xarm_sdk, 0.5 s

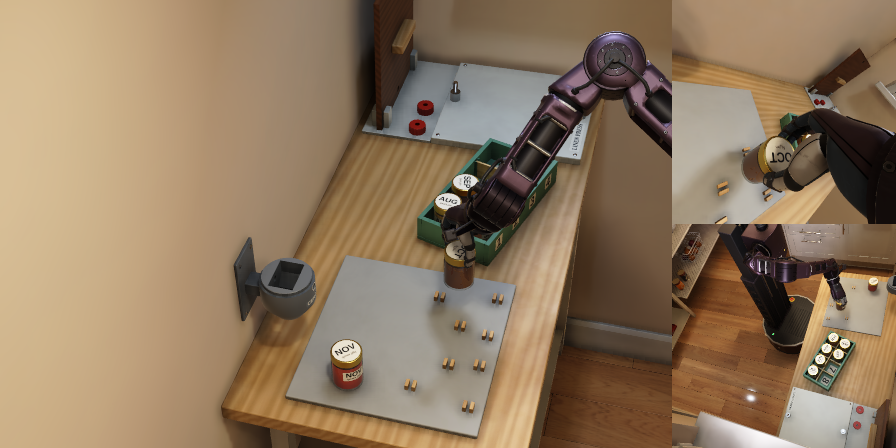R 515 -122 157, 0 0 -100, 74 -67 0, 46, tips 12 10 104, 20 68 105, 5 68 105, -9 36 47, -18 35 43. Base. Camera 37 1151 1417, 37 -66 -66, -89 -45 -4
arm.set_servo_cartesian([514.8, -122.3, 157.1, -179.9, -0.1, 48.1])
arm.set_gripper_position(483)
arm.move_thumb(12.3, 9.9, 104.5)
arm.move_index(19.9, 68.3, 105.3)
arm.move_middle(5.5, 68.4, 105.0)
arm.move_ring(-8.7, 35.5, 46.7)
arm.move_little(-18.3, 34.8, 42.6)
base.move(0.0, 0.0, 0.0)

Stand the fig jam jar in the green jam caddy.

arm.set_servo_cartesian([545.0, -242.3, 168.3, -180.1, 0.3, 42.8])
arm.set_gripper_position(325)
arm.move_thumb(13.5, 28.6, 101.6)
arm.move_index(18.9, 58.4, 104.3)
arm.move_middle(5.4, 58.9, 103.0)
arm.move_ring(-8.4, 35.3, 46.9)
arm.move_little(-17.9, 34.3, 43.0)
base.move(-0.1, -0.2, 0.0)
